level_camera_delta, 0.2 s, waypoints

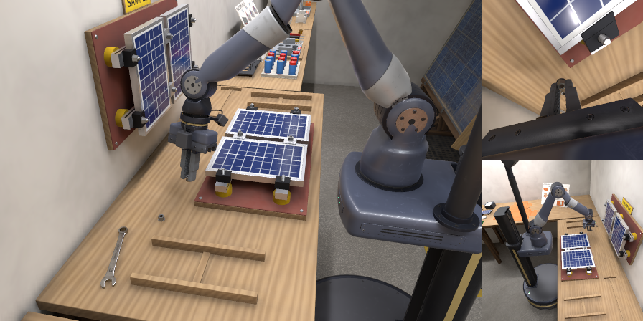R -127 520 789, -15 96 -23, 86 1 -52, 12. Base. Camera 604, 0 52 86, 100 -1 0

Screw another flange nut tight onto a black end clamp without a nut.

R528483504500447500488 B500500500
